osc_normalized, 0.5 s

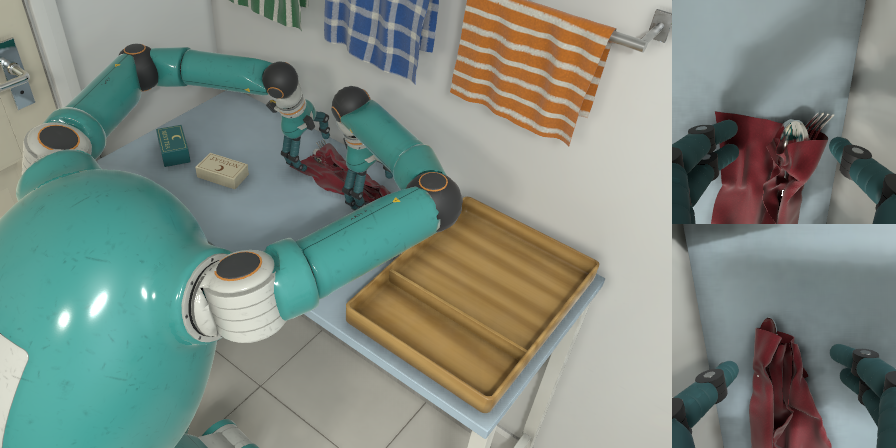R 601 -76 45, 27 -9 -96, -96 1 -27, 83, tips 0 -48 145, 12 47 147, -12 57 146. L 626 126 34, 37 -1 -93, 93 -1 37, 79, tips 0 48 145, 12 -48 146, -12 -47 147. Base. Camera -294 -730 966, 56 47 -68, 65 -76 1

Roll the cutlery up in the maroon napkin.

[0.134, 0.039, 0.054, 0.000, 0.000, 0.000, -0.26, 0.000, 0.000, 0.000, 0.000, 0.000, 0.000, 0.000, -0.017, -0.003, 0.000, 0.000, 0.000, 0.000, 0.000, 0.000, -0.27, 0.000, 0.000, 0.000, 0.000, 0.000, 0.000, 0.000, 0.000, 0.000, 0.000, 0.000, 0.000]
